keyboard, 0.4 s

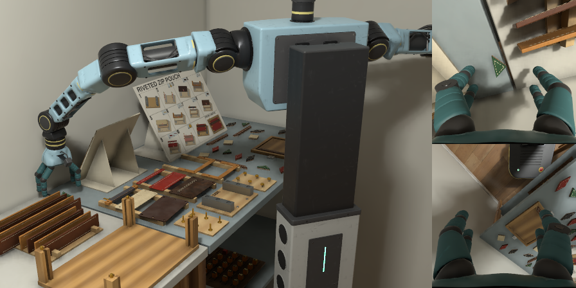R 422 544 1806, 0 100 0, -95 0 -31, 112, tips 19 -66 131, 19 66 131, -19 66 131, -19 -66 131. L -490 698 1487, -5 100 7, -77 0 -64, 94, tips 19 55 132, 19 -55 132, -19 -56 132, -19 55 132. Base. Camera 739, 0 35 94, 100 0 0

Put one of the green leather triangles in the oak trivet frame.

L> a2 f7 w7 q5 x32 thumb 0 -17 -12 index 0 14 -10 middle 0 14 -9 ring 0 -15 -10
